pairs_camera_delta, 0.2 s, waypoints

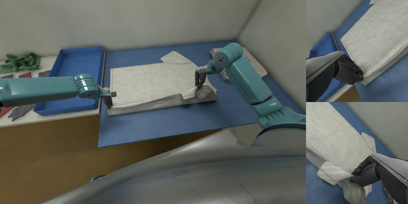R 243 -88 617, 4 74 67, -17 -66 73, 0, tips 16 37 125, 22 50 126, 8 49 124. L -231 15 615, 4 73 68, 17 67 -72, 0, tips 14 -36 125, 22 -49 125, 5 -48 125. Base. Head -20 58. Camera 609, 0 -53 -85

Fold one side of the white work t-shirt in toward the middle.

R: position x=-5 y=-20 z=+16 rotation rx=-1.5 ry=+0.4 rz=-0.3 thumb thumb_x=+5 thumb_y=+41 thumb_z=-22 index index_x=-4 index_y=-27 index_z=-15 middle middle_x=-3 middle_y=-11 middle_z=-7 | L: position x=-3 y=-10 z=+9 rotation rx=-2.0 ry=+0.4 rz=-0.3 thumb thumb_x=+6 thumb_y=-41 thumb_z=-22 index index_x=-5 index_y=+25 index_z=-15 middle middle_x=+1 middle_y=+13 middle_z=-8
